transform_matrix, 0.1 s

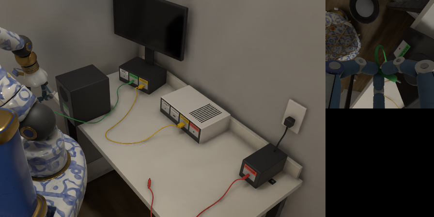R 392 125 154, 13 -13 -98, 69 -70 18, 8, tips 0 -12 132, 11 6 132, -11 4 132. Base. Camera -695 -415 1000, 79 5 -61, 10 -99 4
matrix: 0.711 0.692 0.126 0.392 0.703 -0.699 -0.132 0.125 -0.003 0.182 -0.983 0.154; gripper: 0.008; thumb: 0.000 -0.012 0.132; index: 0.011 0.006 0.132; middle: -0.011 0.004 0.132
base: 0.000 0.000 0.000

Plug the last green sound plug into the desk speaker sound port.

matrix: 0.710 0.693 0.126 0.392 0.704 -0.698 -0.130 0.124 -0.002 0.181 -0.983 0.155; gripper: 0.000; thumb: 0.000 -0.009 0.131; index: 0.006 0.003 0.129; middle: -0.005 0.002 0.129
